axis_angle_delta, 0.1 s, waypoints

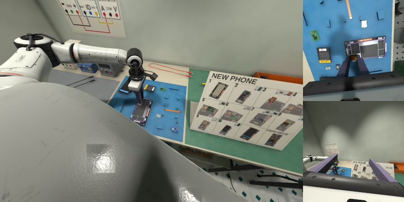R 314 -279 470, 69 72 -7, 67 -67 -31, 128. L 396 309 42, 0 0 -100, -93 -36 0, 29. Base. Head 35 53. Camera 130 42 521, 49 34 -80, 58 -82 0

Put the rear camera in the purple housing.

right position: 0.0 0.0 0.0
left position: -0.1 0.0 -0.2; gripper: 2.7
base: 0.0 0.0 0.0
head: -0.1 0.0
